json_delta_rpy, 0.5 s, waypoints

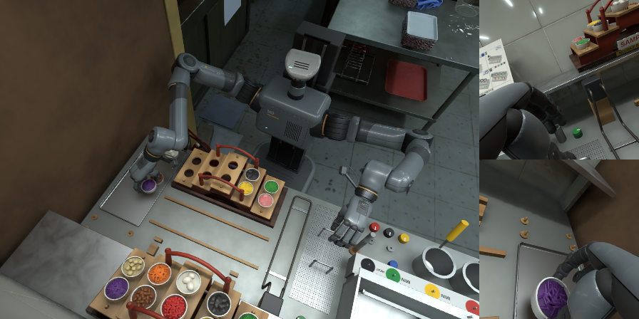R 667 -322 863, 0 -1 -100, 89 -45 1, 33, tips 16 12 123, 26 78 125, 6 45 65, -13 42 58. L 552 345 980, 44 -19 -88, -89 -21 -41, 36, tips 17 -20 124, 26 -73 125, 6 -73 125, -15 -73 121. Base. Camera 980 220 1869, -49 -25 -84, -49 87 3

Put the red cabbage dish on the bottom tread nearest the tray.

{"right": {"position": {"x": -94.3, "y": 74.5, "z": 47.8}, "rotation": {"roll": 0.5, "pitch": 0.6, "yaw": 19.0}, "grip": 0.19, "thumb": {"thumb_x": 1.4, "thumb_y": 6.4, "thumb_z": 0.3}, "index": {"index_x": -0.9, "index_y": -6.0, "index_z": -0.2}, "middle": {"middle_x": 0.0, "middle_y": 0.2, "middle_z": 0.0}, "ring": {"ring_x": 0.2, "ring_y": -0.7, "ring_z": 0.5}}, "left": {"position": {"x": -0.5, "y": 0.2, "z": 0.2}, "thumb": {"thumb_x": 0.1, "thumb_y": -0.1, "thumb_z": 0.0}, "index": {"index_x": -0.3, "index_y": -0.5, "index_z": 0.0}, "middle": {"middle_x": 0.0, "middle_y": -0.1, "middle_z": 0.0}, "ring": {"ring_x": -0.2, "ring_y": 0.3, "ring_z": 0.2}}, "base": {"forward": 0.0, "left": 0.1, "turn_left": 0.0}}
